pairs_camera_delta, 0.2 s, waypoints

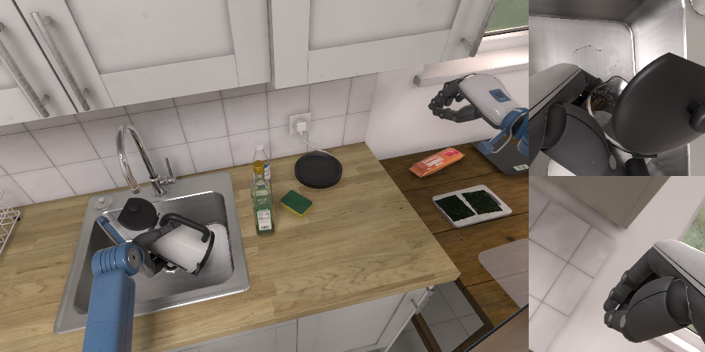R 492 -194 861, -20 1 98, -22 -97 -4, 0, tips 21 58 176, 30 74 178, 6 72 177, -18 74 173, -39 77 155. L -316 187 984, 46 -32 83, 56 -62 -55, 119, tips 15 -2 178, 30 -139 178, 6 -144 178, -17 -145 172, -40 -136 151. Camera 805, -7 -71 -70

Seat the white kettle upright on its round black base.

R: position x=+0 y=+0 z=+0 rotation rx=-0.3 ry=-0.3 rz=+0.5 thumb thumb_x=+0 thumb_y=+2 thumb_z=-1 index index_x=+0 index_y=-2 index_z=+0 ring ring_x=+0 ring_y=+1 ring_z=+0 little little_x=+0 little_y=+1 little_z=+0 | L: position x=+1 y=-2 z=-2 rotation rx=-0.4 ry=+1.2 rz=-1.2 grip=-15 thumb thumb_x=+7 thumb_y=-35 thumb_z=+1 index index_x=-1 index_y=+21 index_z=+3 middle middle_x=-1 middle_y=+15 middle_z=+1 ring ring_x=+0 ring_y=+7 ring_z=+1 little little_x=+0 little_y=+0 little_z=+0
